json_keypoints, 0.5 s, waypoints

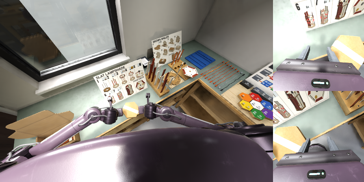R 363 -108 142, 44 -1 -90, -2 -100 0, 58. L 366 105 144, 44 0 -90, -1 -100 -1, 59. Base. Head -8 58. Camera 122 -10 788, 52 -7 -85, -14 -99 0
{"right": {"points": [309.8, -106.5, 249.7, 363.8, -68.6, 142.1, 362.5, -146.8, 142.3]}, "left": {"points": [313.4, 104.3, 251.7, 365.5, 65.1, 143.5, 366.4, 144.0, 144.1]}, "base": [0.0, 0.0, 0.000], "head": [-0.140, 1.013]}

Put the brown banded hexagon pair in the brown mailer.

{"right": {"points": [309.0, -104.7, 250.9, 363.0, -64.9, 143.7, 362.1, -144.4, 143.2]}, "left": {"points": [312.8, 103.4, 253.0, 364.8, 57.2, 145.4, 366.1, 147.4, 145.0]}, "base": [-3.9, 21.3, 0.023]}
